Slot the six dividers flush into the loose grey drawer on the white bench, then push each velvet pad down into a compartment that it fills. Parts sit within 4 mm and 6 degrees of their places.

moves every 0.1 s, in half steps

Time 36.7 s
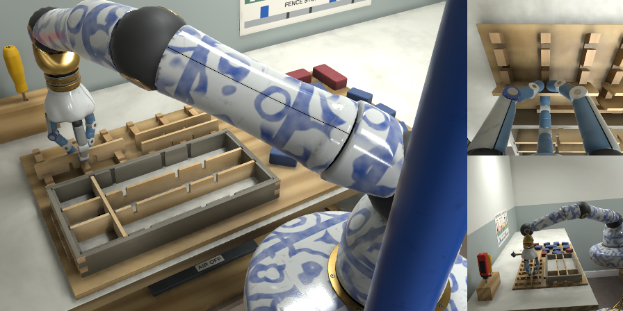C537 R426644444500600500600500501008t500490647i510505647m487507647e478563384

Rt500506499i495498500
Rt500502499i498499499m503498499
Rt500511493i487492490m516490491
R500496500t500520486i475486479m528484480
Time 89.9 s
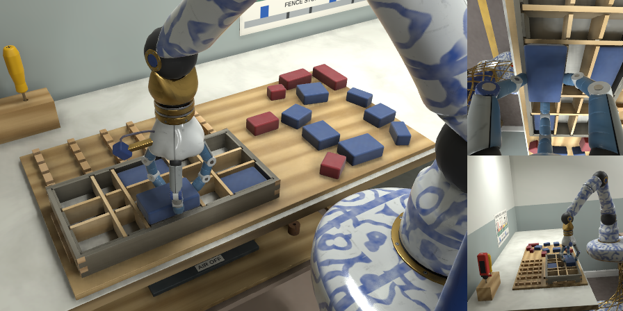C537 R479638406499600498497502600056t500461647i533519646m473515645e530522373

R500508500t500499500i501500500m499501500
R500508500t500499500i502501500m498501500
Rt500498500i502501500m498501500
Rt500495500i505502500m493504501
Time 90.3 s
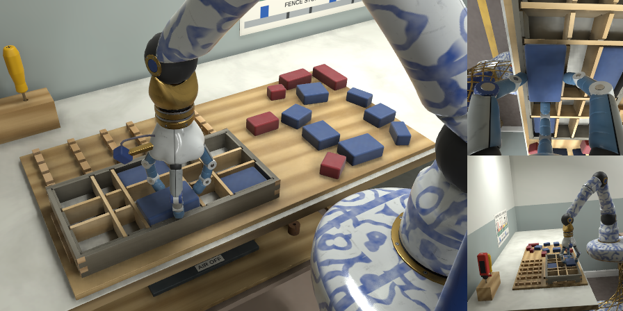C537 R479639406499600498497502600061t500459647i536521647m472517645e529522373

R502500500i504502500m491505501
Rt500498500i502501500m491505501
R498498500
R489494494499500504500
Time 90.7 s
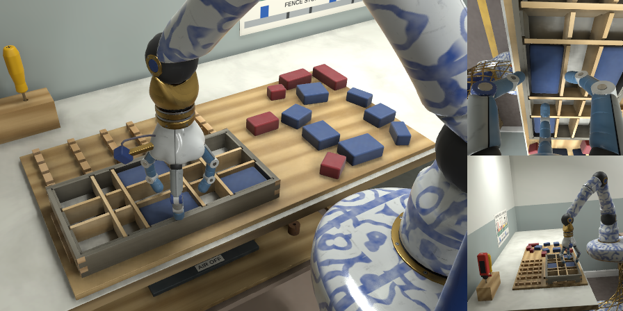C537 R479639406499600498497502600072t500455647i539522647m463522646e529522373

R480492488496500507500
R469492480494500511500
R460494476493500513500
R456496473493500515500
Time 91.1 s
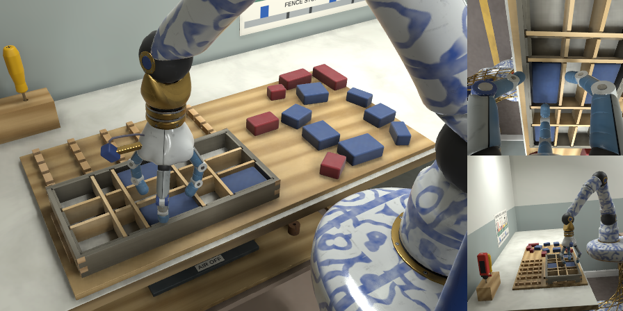C537 R472638402491599495497505600073t500455647i539522647m462522646e530522374

R460500474491500515500
R473510482494500511500
R485518493496500507500
R495512497
